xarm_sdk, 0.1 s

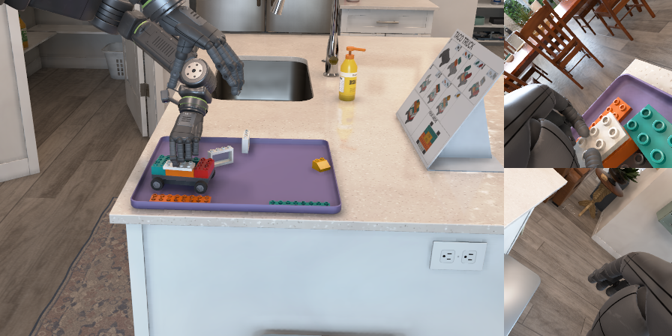R 575 -82 339, 0 0 -100, 100 0 0, 81, tips 13 -10 103, 18 89 104, 3 90 105, -11 90 102, -24 88 86. L 443 238 62, -1 -7 -100, 5 100 -7, 7, tips 15 -26 89, 15 -53 91, 6 -37 58, -8 -35 52, -18 -34 46. Base. Camera 779 -954 588, -14 91 -40, 99 15 1
right.set_servo_cartesian([575.4, -82.1, 339.0, -179.9, 0.1, 90.0])
right.set_gripper_position(850)
right.move_thumb(12.5, -10.4, 103.3)
right.move_index(17.7, 89.0, 104.3)
right.move_middle(3.3, 89.6, 105.3)
right.move_ring(-10.5, 89.9, 102.2)
right.move_little(-23.7, 87.8, 85.8)
left.set_servo_cartesian([443.0, 237.6, 62.0, -175.7, -0.6, 177.2])
left.set_gripper_position(71)
left.move_thumb(14.9, -25.6, 89.4)
left.move_index(14.8, -53.1, 91.1)
left.move_middle(5.7, -36.8, 57.8)
left.move_ring(-8.2, -34.5, 51.7)
left.move_little(-18.2, -34.0, 46.1)
base.move(0.0, 0.0, 0.0)

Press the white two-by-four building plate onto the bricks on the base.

right.set_servo_cartesian([575.5, -81.8, 338.9, -179.9, 0.1, 90.0])
left.set_servo_cartesian([443.0, 237.9, 56.3, -174.2, -0.5, 177.2])
left.set_gripper_position(56)
left.move_thumb(15.1, -27.0, 89.4)
left.move_index(14.7, -51.3, 90.7)
left.move_middle(5.7, -36.9, 57.0)
left.move_ring(-8.2, -34.5, 51.8)
left.move_little(-18.1, -34.0, 46.1)
base.move(0.0, 0.1, 0.0)
